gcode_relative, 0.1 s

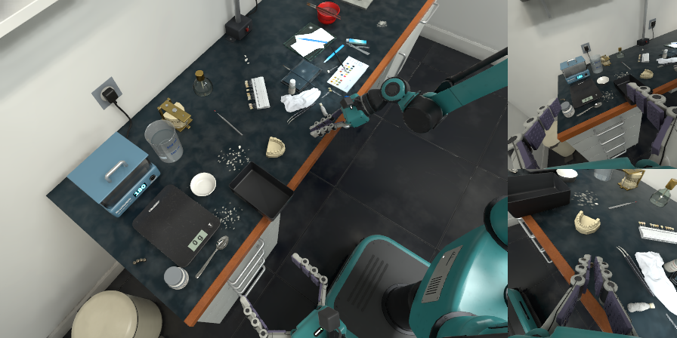R 622 -156 47, 58 50 -65, 65 -76 0, 8. L 466 327 249, 93 -24 -28, -26 -96 -5, 116. Camera 415 401 887, 30 -34 -89, -80 -60 -4

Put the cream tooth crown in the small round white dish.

T1 G91 G1 X10.4 Y20.5 Z6.6 A0.3 B-0.3 C1.1 S8.1
